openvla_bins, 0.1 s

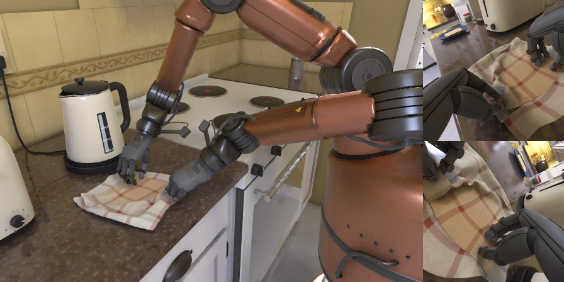R -188 94 785, -11 87 48, -54 35 -77, 16, tips 13 25 104, 18 53 106, 4 54 105, -11 54 102. L -87 119 726, -38 60 70, 70 -31 65, 0, tips 14 -34 103, 14 -46 103, 6 -38 53, -8 -36 47. Camera 1353, 0 -90 -43

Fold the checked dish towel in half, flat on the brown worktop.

128 128 128 128 128 128 56 128 128 128 128 128 128 128 128 128 128 128 128 128 130 129 128 128 128 0 128 128 128 128 128 128 128 128 128 128 128 128
